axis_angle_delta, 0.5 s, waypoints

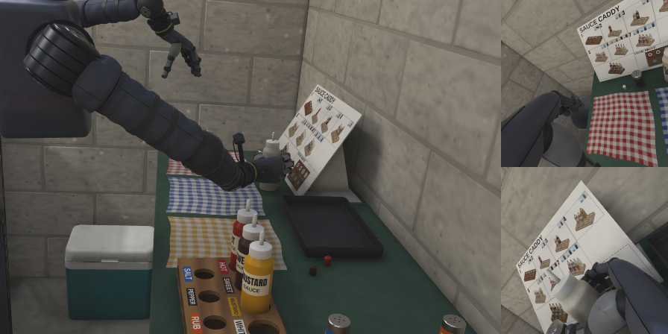R 665 165 102, 41 91 -7, 91 -41 7, 64, tips 15 6 125, 21 86 126, 4 84 125, -12 85 121, -28 84 109. L 430 375 302, 0 0 -100, -94 -34 0, 96, tips 15 12 123, 21 -106 124, 4 -106 125, -13 -107 122, -28 -104 102. Base. Camera 33 -1267 605, 35 88 -33, 94 -34 9

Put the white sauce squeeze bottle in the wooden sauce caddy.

right position: 0.0 -0.1 0.1; rotation: -0.05 0.53 -0.85 0.1; gripper: 4.9; thumb: 0.0 0.7 0.0; index: 0.0 -0.9 0.0; middle: 0.0 -1.0 0.0; ring: 0.0 -1.0 0.0; little: 0.0 -0.8 0.0
left position: -0.1 -0.1 -0.1; rotation: -0.31 0.69 0.65 0.1
base: 0.0 0.0 0.1
